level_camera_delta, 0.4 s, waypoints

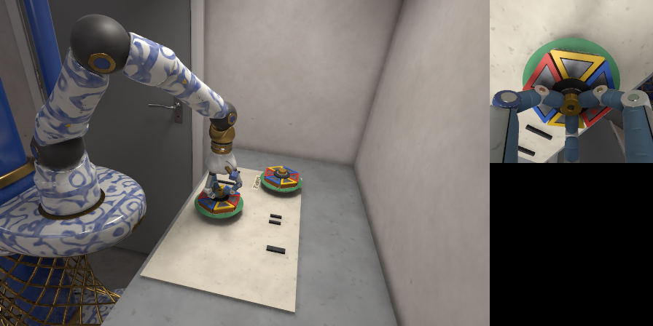R -39 492 712, 0 100 0, -100 0 7, 20, tips 0 -18 131, 16 9 131, -15 10 131. Base. Camera 561, 4 47 88, 100 -8 0

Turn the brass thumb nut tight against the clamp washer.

R500498500500597500485t500513491i481490485m516489486 B500500500
